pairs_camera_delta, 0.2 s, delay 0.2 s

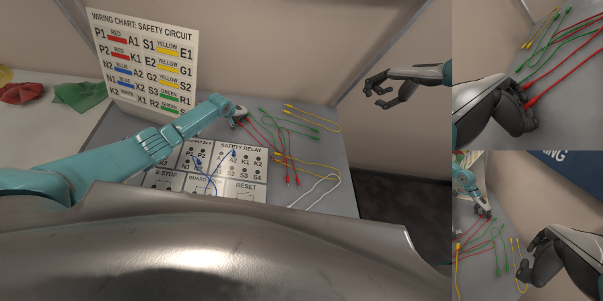R 441 -151 460, -17 49 86, -38 -83 40, 9, tips 18 30 106, 18 65 107, 6 44 74. L 62 -132 744, 0 44 90, -74 60 -30, 9, tips 17 -30 106, 18 -64 108, 7 -44 74. Base. Camera 1426, 0 -44 -90

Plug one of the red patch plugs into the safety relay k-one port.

R: position x=-8 y=+1 z=+0 rotation rx=+0.0 ry=-0.5 rz=+0.2 grip=+1 thumb thumb_x=+0 thumb_y=-1 thumb_z=+0 index index_x=+0 index_y=+1 index_z=+0 middle middle_x=+0 middle_y=+0 middle_z=+0 | L: position x=+0 y=+0 z=+0 rotation rx=+0.0 ry=-0.1 rz=+0.0 grip=-4 thumb thumb_x=+0 thumb_y=-4 thumb_z=+0 index index_x=+0 index_y=+5 index_z=+0 middle middle_x=+0 middle_y=+0 middle_z=+0 | base forward=+0 left=+0 turn_left=+0.0
